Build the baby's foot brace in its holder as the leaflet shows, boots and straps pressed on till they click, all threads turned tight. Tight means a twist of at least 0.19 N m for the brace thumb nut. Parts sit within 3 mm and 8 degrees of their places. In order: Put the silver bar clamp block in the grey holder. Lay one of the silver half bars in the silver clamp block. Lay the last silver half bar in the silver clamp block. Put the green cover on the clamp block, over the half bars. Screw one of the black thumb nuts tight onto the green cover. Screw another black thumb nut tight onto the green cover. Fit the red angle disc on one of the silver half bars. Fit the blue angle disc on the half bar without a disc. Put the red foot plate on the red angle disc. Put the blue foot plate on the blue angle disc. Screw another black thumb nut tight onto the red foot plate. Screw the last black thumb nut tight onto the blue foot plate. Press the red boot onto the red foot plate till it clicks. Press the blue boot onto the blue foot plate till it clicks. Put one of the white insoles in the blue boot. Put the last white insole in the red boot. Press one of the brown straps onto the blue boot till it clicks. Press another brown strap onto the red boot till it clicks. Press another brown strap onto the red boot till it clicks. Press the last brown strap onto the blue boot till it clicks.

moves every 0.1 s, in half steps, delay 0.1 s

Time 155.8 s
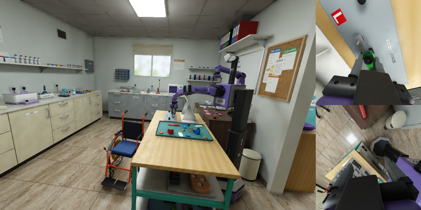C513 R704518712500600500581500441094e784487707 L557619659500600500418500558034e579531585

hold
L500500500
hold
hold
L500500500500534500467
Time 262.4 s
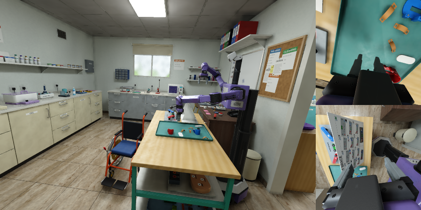C513 R645518674500600500599500510094e708486724 L559610572500600500513500401037e622538519

L580512551500404500500e507486482
L599516554500384500500e507488482
L606518549501374498500e508490481
L606516536501370498500e508484481
L605518522501370498500e511486478
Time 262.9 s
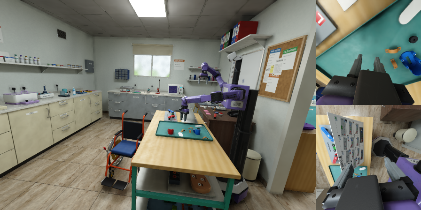C513 R645518674500600500599500510094e708486724 L575613581499600500573501431037e623536516

L604518502501368498500e516484469
L604516484501368498500e526486454
L601516463501368498500e534488445
L599514446500368497500e546490431
L594516431500370497500e555494426
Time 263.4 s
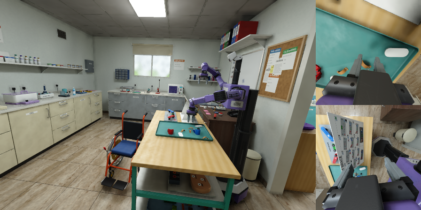C513 R645518674500600500599500510094e708486724 L595616580499600500599501514037e627533508

L589514424500376497500e564496423
L574512432501396498500e563502433
L555510445501422498500
L534506466501452498500
L516504482498476499500
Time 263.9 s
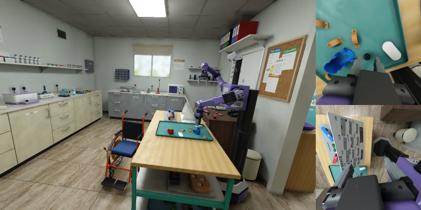C513 R645518674500600500599500510094e708486724 L610619567499600501565500576037e638532495

hold
hold
hold
hold
L501512498500484500500
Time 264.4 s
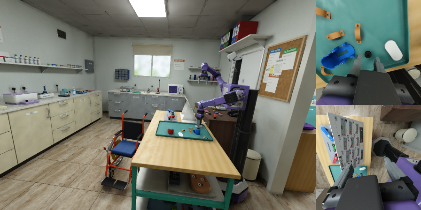C513 R645518674500600500599500510094e708486724 L612619565500600500559500580037e640533493

L500522497500470500500
L498532499500458500500
L498534499500458500500
L500540500500468500500
L500540500
